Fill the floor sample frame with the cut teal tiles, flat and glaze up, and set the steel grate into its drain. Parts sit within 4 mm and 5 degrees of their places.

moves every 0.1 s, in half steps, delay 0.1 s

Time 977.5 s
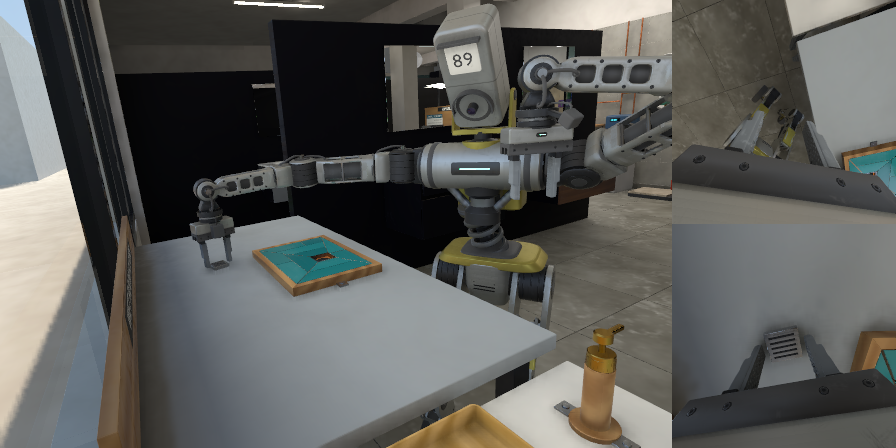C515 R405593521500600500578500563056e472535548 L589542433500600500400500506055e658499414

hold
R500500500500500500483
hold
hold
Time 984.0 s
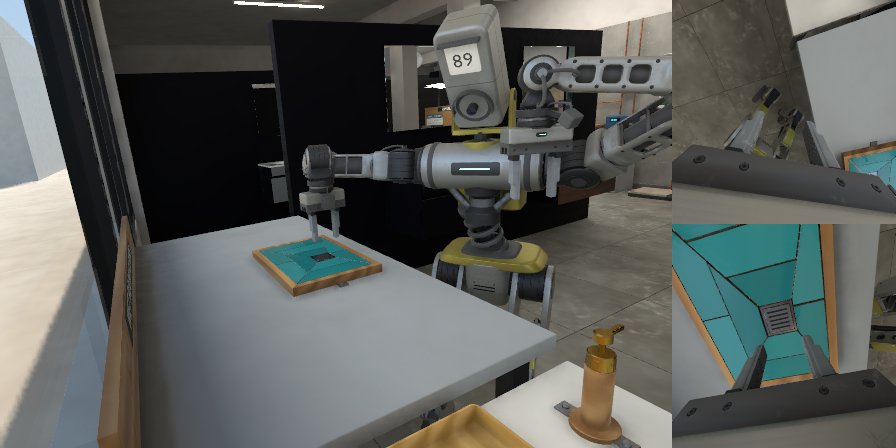C515 R487574502500600499589500546051e481534575 L589542433500600500400500506055e658499414

R571426403
R576444400500500500540
R577468399500500500540
R571488408500500500540
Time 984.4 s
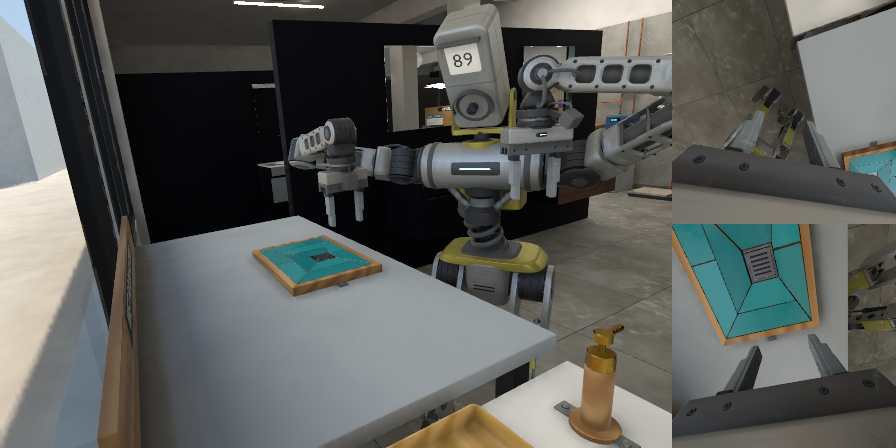C515 R502560481499600500589500545080e473521549 L589542433500600500400500506055e658499414

R561498422499500498519
R544502443e513480432
R524502467
R508500487
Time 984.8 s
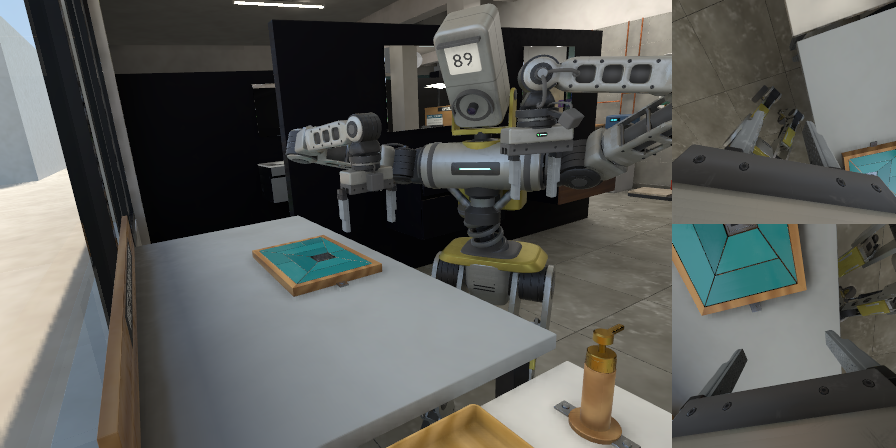C515 R514559466500600501589500545110e475514527 L589542432500600500400500506055e658499414

R502500496
hold
hold
hold
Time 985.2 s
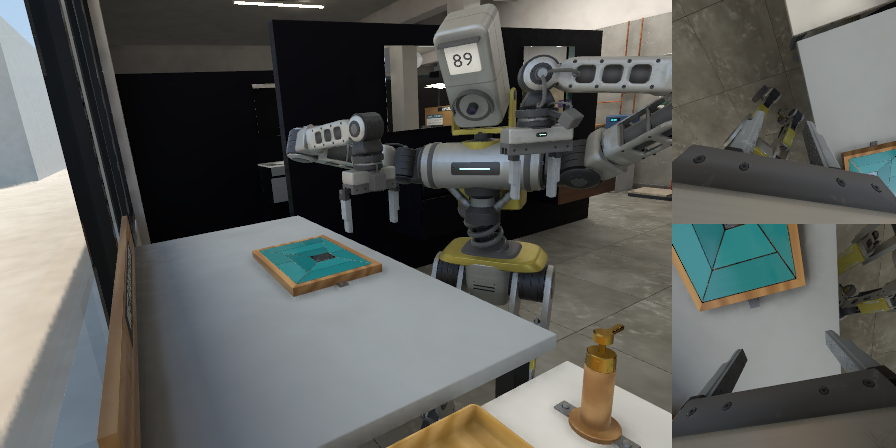C515 R515559465500600500589500545110e475514525 L589542433500600500400500506055e658499414

hold
hold
hold
hold
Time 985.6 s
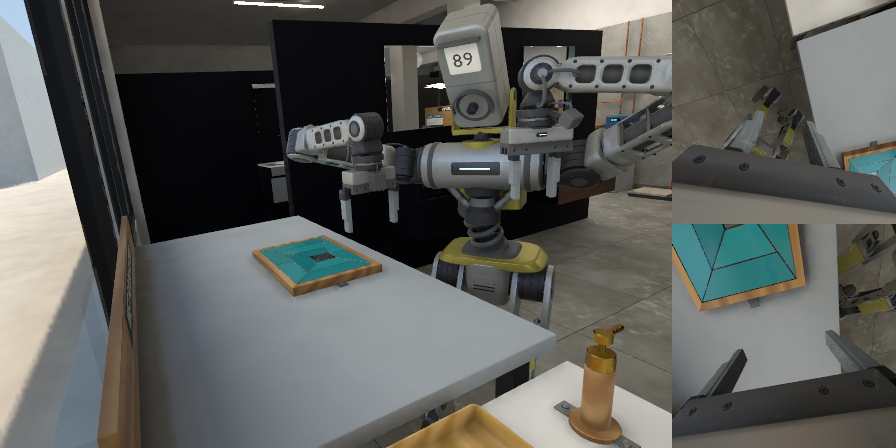C515 R515559465500600500589500545110e475514525 L589542433500600500400500506055e658499414

hold
hold
hold
hold
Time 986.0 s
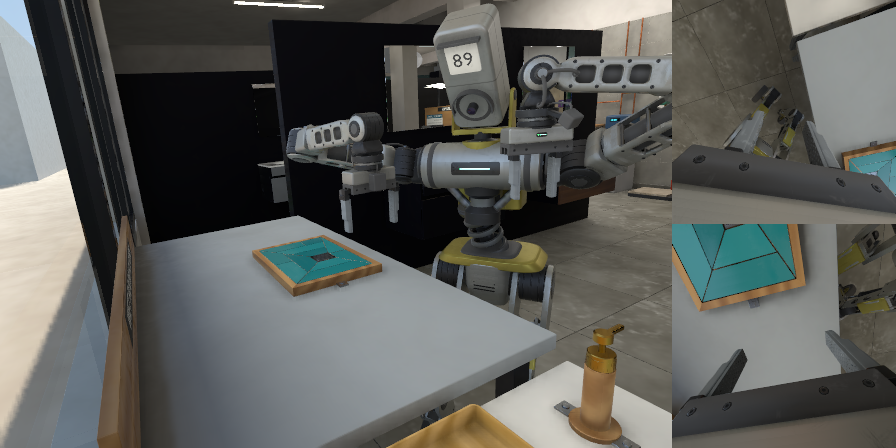C515 R515559465500600500589500545110e475514525 L589542433500600500400500506055e658499414

done
